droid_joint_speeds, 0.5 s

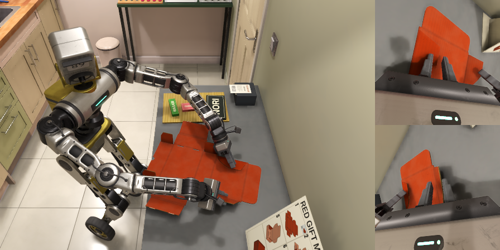R joints 76 12 -66 35 85 -51 13, 717 -92 48, 50 46 -73, 13 -87 -47, 24. L joints 76 23 -83 59 68 -42 59, 694 102 29, 62 -30 -73, 13 -87 47, 22. Torso joints 371. Base. Camera 824 -672 1053, -29 64 -71, 91 42 0

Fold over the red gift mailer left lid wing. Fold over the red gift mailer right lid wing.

[0.07, -0.14, -0.17, 0.08, -0.06, 0.06, 0.31, 0.79, 0.00, 0.00, 0.00, 0.00, 0.00, 0.00, 0.00, 0.80, -0.001, 0.000, 0.000, 0.000]
